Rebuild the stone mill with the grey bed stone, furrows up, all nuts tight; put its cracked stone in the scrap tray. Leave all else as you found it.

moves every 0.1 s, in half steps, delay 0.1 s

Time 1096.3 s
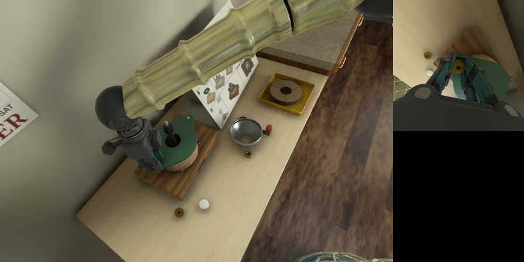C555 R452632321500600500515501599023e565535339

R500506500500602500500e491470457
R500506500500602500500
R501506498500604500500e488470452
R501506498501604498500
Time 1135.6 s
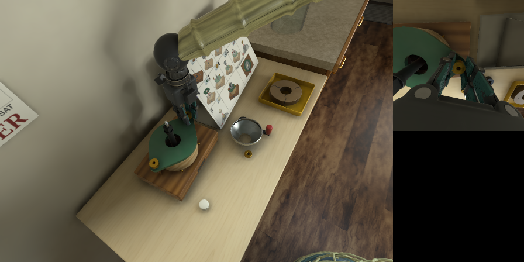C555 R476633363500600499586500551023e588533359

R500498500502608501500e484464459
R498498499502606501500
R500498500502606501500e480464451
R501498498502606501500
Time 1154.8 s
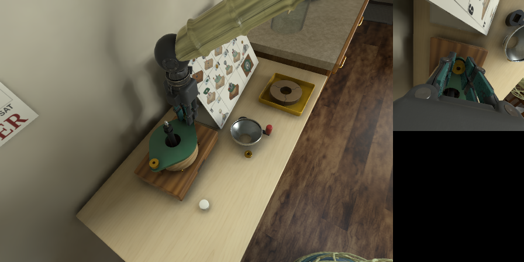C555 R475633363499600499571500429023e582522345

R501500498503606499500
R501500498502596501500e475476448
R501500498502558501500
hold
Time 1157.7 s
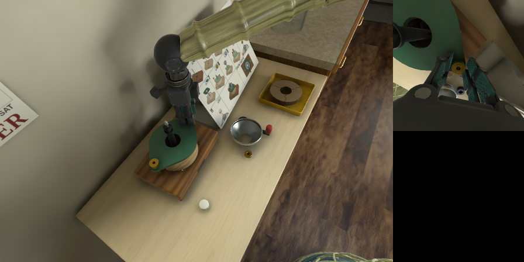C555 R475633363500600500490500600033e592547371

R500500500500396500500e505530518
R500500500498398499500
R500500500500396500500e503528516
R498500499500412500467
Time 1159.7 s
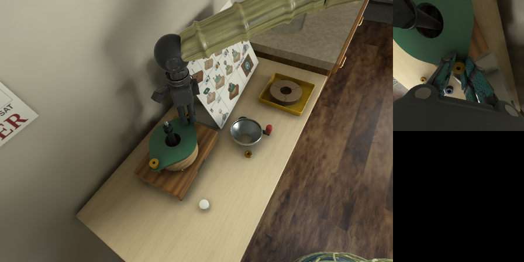C555 R476633363500600499500501600023e592545369

R499500497502606501500e492466474
R501500498502608501500
R501500498502608501500e489464469
R501500498503590499500
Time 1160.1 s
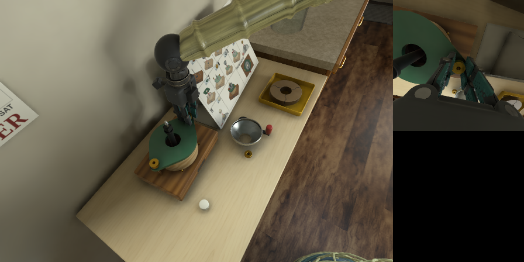C555 R476633363499600499573501569023e590537363

R499500497503568499500
R499500497502558501500e491482482
R499500497502554501500
R500500500500540500500
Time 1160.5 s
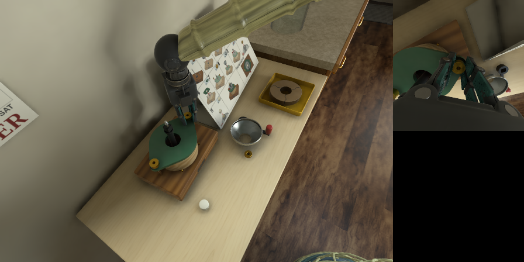C555 R476633363500600500597500523023e588533359

R500500500500526500500
R500500500500520500500
R501500498500518500500
R499500497500518500500
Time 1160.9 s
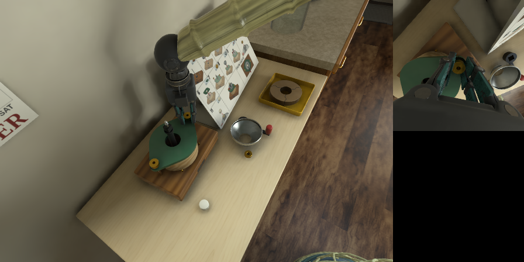C555 R475633363500600500600500502023e587531357

R499500497500520500500
R499502497502532501500e493492489
R501502498502546501500
R501502498500554500500
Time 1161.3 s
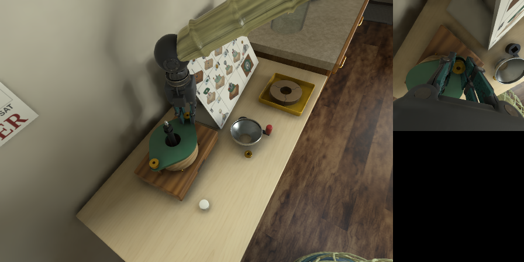C555 R475633363500600500598500482023e586529354

R501502498500554500500
R501502498501542498500e491488482
R501500498501526498500
R501502498500520500500
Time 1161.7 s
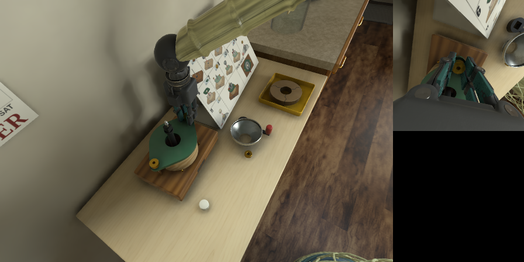C555 R475633363500600499586500449023e585526351

R501502498502518501500
R501502498503518499500
R501502498501520498500
R501502498500534500500e494494487
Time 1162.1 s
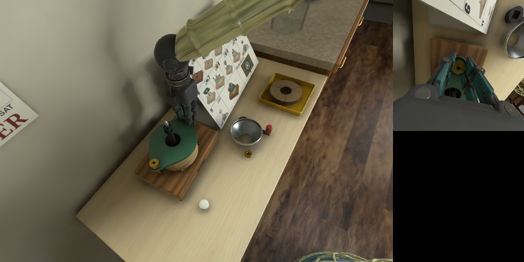C555 R475633363500600500578500438023e583524348

R500500500500492500500
hold
hold
hold
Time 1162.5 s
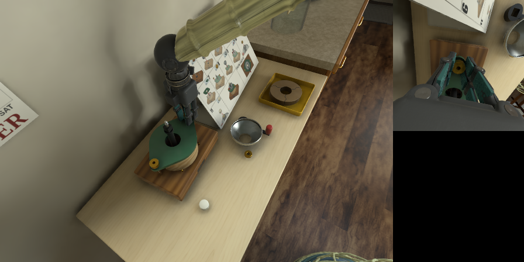C555 R475633363500600500579500439023e584525349

hold
R500500500500510500500
R500500500500520500500
R500500500500524500500
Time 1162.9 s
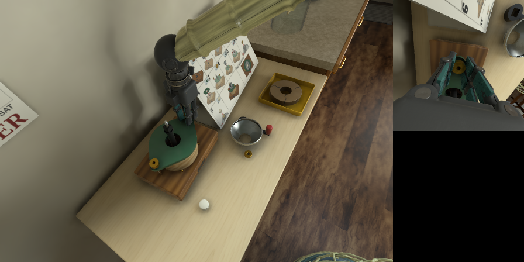C555 R475633363500600500576500435023e583524348

R500500500500524500500
hold
R500500500500506500500
hold
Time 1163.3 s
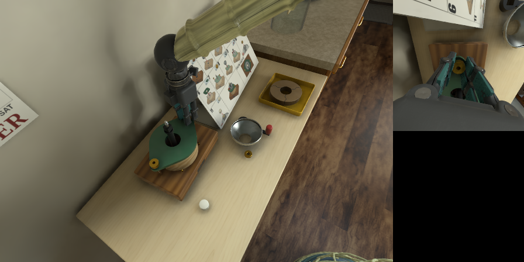C555 R475633363500600500567500426023e583523346

hold
R500500500501518498500
R500500500502536501500e490490484
R500500500502544501500
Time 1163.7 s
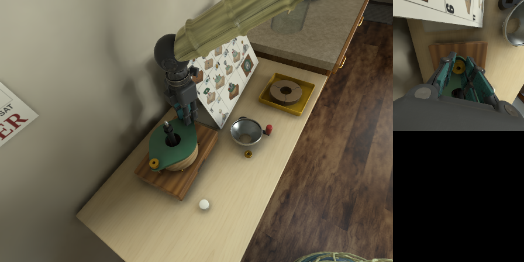C555 R475633363500600500560500420023e582522344

R500500500500546500500
R500500500500546500500
R500500500503544499500e489488475
R500500500500492500500
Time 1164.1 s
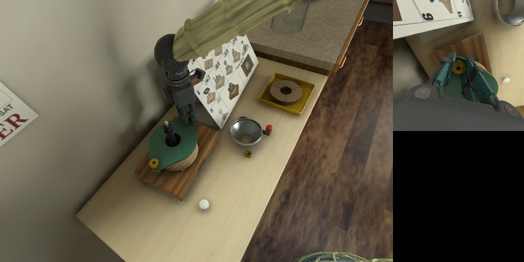C555 R475633363500600500531500405023e580520340

hold
R500500500
hold
hold
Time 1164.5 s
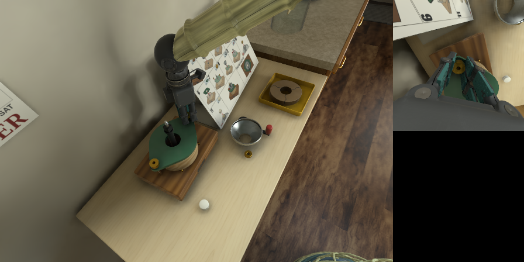C555 R475633363500600499537500407023e580520341

R500500500500514500500
R500500500501530498500
R500500500501538498500
R500500500502536501500e484486465
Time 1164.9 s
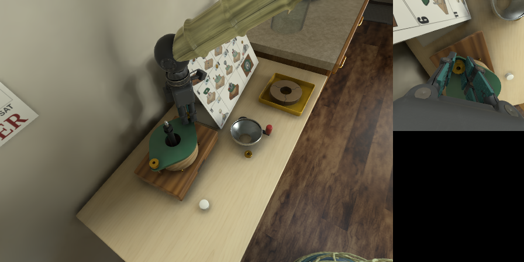C555 R475633363500600499524499403023e579519338

R500500500502524501500
hold
hold
R500500500500504500512
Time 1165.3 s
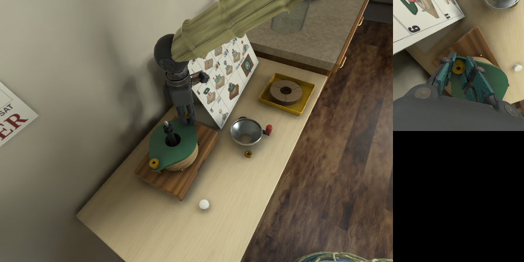C555 R475633363500600500512500401023e577518335

hold
hold
hold
R500496500
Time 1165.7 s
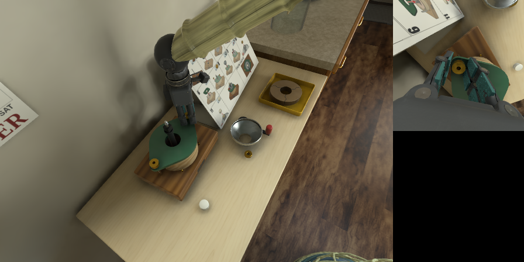C555 R475633363500600500510500401035e577518335

R500482500e496486480
R501464498500498500500e497476465
R499448491500488500500
R496438486501472498500
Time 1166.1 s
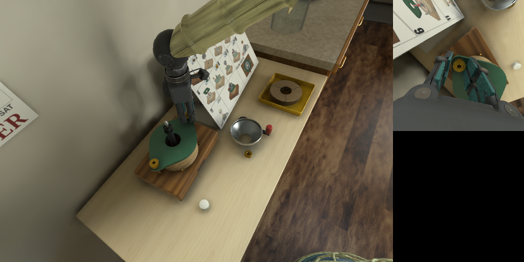C555 R475628362500600500512500401035e578514330

R491428476501450498500
R484424457500428500503e528486511
R479430443500418500500e523492514
R474444439500416500500e509500511
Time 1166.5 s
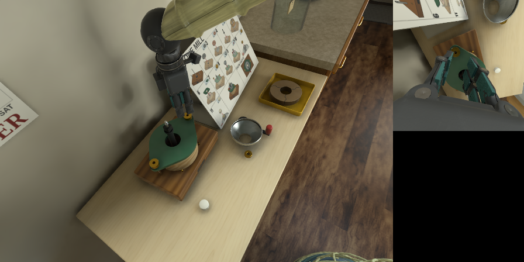C555 R473612355500600500553500415038e583510331

R468462437498414499500e497510510
R467478435498414499500e488516511
R467490435500414500500e482522511
R464500436500414500500e475528511
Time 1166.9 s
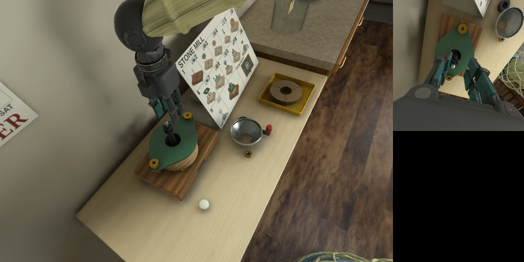C555 R466605341500600500594500465038e581513333

R463516438498414499500e468536513
R464528442498416499500e466538514
R466542449500416500500e463544515
R468552456500416500500e463550517
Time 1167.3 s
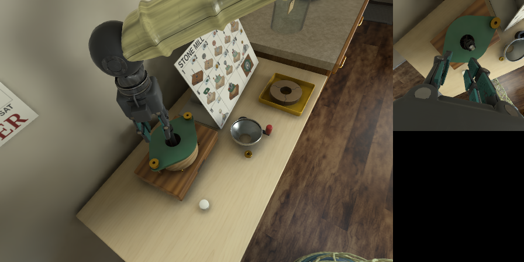C555 R459609328500600500596500529038e574522336

R471562465498418499500e464554520
R476566476498424499500e470554522
R485558487500446500500e479544519
R496544494499470502500
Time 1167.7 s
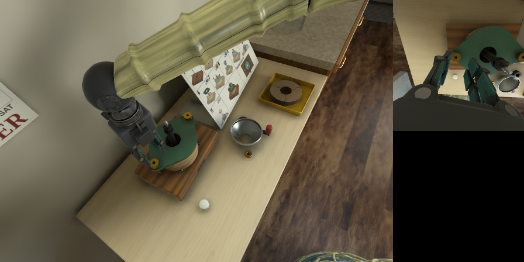C555 R453622322501600500564500577038e567533340

R499522497
R500508500500498500500
R500500500
hold
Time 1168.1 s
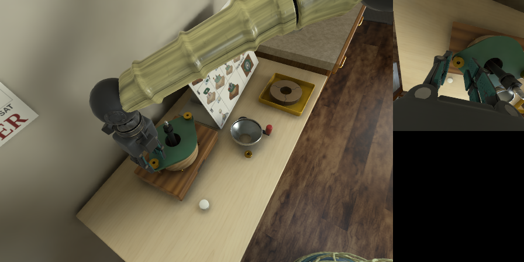C555 R452627321500600500557500582038e566535340

R500500500
R500514500
R498528499
R498532499
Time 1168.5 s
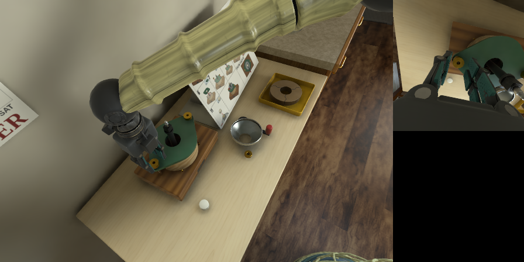C555 R452629321500600500557500582038e565536340

R501524498500502500462
R501512498
hold
hold
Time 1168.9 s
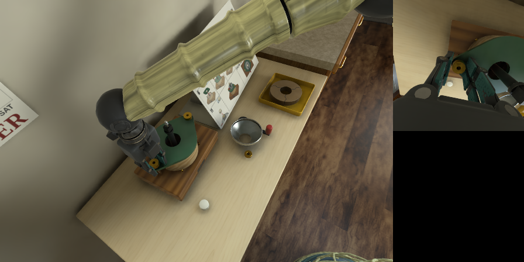C555 R452633321500600500558500582023e564537340

R500500500500502500500
R500500500500520500500
R500500500500540500500e499490489
R500500500500548500500
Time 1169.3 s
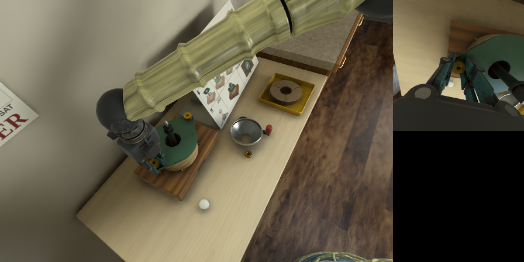C555 R452633321500600500566500575023e564535339

R500500500502548501500
R500500500502536501500
R500500500500524500500e500494494
R500500500500520500500
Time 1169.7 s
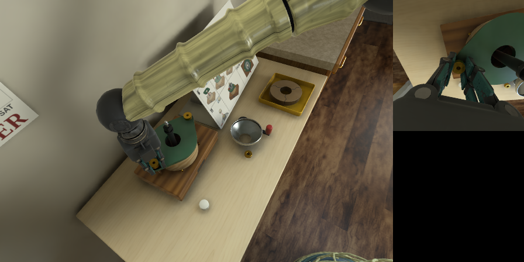C555 R452633321500600500585500553023e564533336

R500500500500494500500
hold
hold
hold
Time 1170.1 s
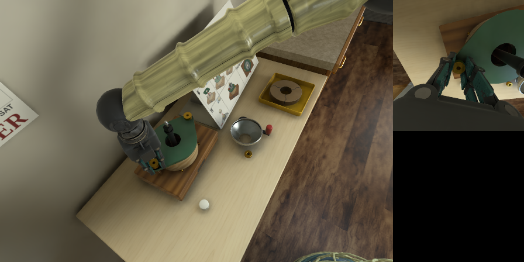C555 R452633321500600500585500553023e564533336

hold
R500500500500514500500
R500500500502530501500
R500500500502536501500
R500500500500534500500
